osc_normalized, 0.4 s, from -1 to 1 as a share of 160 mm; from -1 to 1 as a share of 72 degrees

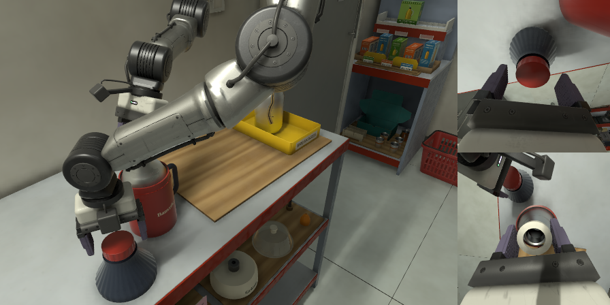R 396 126 228, 38 27 -88, 58 -82 0, 56. L 478 256 118, 0 0 -100, -100 6 0, 86. Base. Camera 451 732 576, -34 -77 -54, -91 42 -2

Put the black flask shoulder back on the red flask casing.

[0.001, 0.002, -0.076, 0.000, 0.000, 0.000, -0.11, 0.000, 0.004, -0.221, 0.000, 0.000, 0.000, -0.82, 0.000, 0.000, 0.000]
